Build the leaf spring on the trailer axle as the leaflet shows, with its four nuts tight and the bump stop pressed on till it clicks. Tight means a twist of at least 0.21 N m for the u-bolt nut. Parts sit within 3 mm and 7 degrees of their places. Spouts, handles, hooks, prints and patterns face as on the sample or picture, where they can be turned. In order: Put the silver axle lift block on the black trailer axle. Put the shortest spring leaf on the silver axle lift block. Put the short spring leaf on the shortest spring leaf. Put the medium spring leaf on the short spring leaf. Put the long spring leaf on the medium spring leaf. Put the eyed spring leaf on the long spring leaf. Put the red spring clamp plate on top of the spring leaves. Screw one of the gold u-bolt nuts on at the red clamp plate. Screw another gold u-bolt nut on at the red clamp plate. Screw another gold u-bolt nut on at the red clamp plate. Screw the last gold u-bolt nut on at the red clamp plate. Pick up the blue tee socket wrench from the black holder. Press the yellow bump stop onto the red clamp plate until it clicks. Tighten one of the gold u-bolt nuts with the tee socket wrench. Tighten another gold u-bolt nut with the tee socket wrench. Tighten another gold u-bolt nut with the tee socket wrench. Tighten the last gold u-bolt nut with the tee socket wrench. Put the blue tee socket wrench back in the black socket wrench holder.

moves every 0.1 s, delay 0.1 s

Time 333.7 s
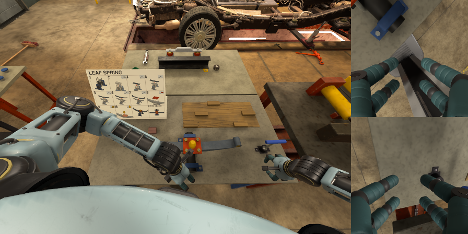C557 R612660283515596525499475597029t518477631i519523631m481523631r481477631e628558217 L509651270524596487568474431030t519523631i519477631m481477631r481523631e426584306 E512557

done
